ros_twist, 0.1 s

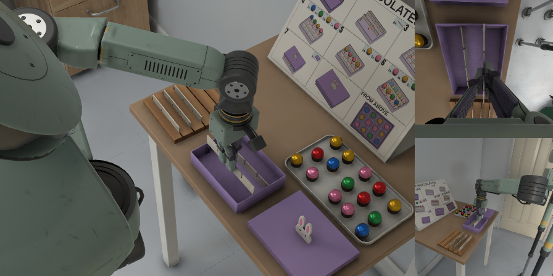R 576 138 68, -1 4 -100, -100 -1 1, 1. Base. Camera 99 -472 1054, 36 53 -76, 82 -57 0

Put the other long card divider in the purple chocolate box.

twist: {linear: {x: 0.014, y: 0.016, z: -0.024}, angular: {x: -0.15, y: 0.51, z: -0.03}}
gripper: {position: 0.000}
cmd_vel: {linear: {x: 0.000, y: 0.000}, angular: {z: 0.00}}
